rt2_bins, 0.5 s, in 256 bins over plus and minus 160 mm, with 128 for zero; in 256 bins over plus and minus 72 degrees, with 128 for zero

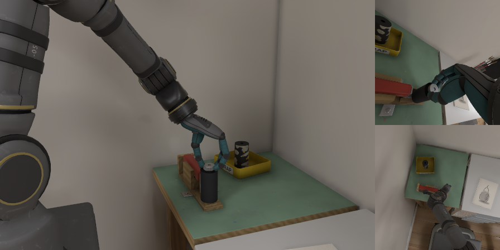R 424 176 98, -1 0 -100, 85 -52 -1, 18, tips 13 23 104, 20 54 105, 6 54 105. Base. Camera 166 -474 388, 30 91 -28, 95 -31 -2

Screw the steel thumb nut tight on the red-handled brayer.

0 128 128 128 128 127 30 244 128 128 128 128 128 128 128 128 128 128 128 128
